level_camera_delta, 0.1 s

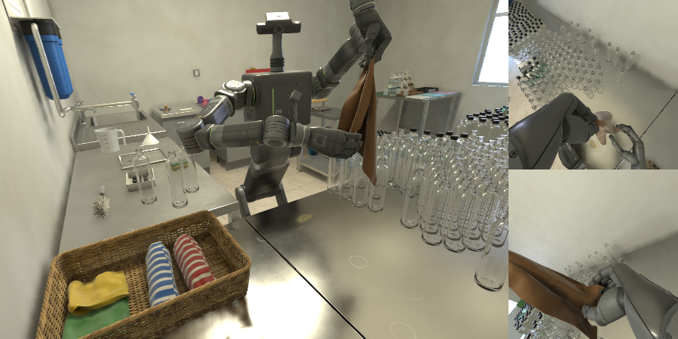R 271 219 765, 79 18 59, 58 9 -81, 31, tips 15 23 124, 21 70 125, 4 70 125, -12 70 121, -28 73 109. L 321 21 813, -35 86 -36, -90 -42 -14, 0, tips 14 -46 124, 21 -53 126, 3 -47 125, -13 -47 121, -28 -49 110. Base. Camera 604, -2 38 93, 100 4 0

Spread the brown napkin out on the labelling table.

R500499500505490499499t500500500i500500500m500500500 L500500500500500500500t505472485i498521490m502508495r500500500l500500500 B500500500
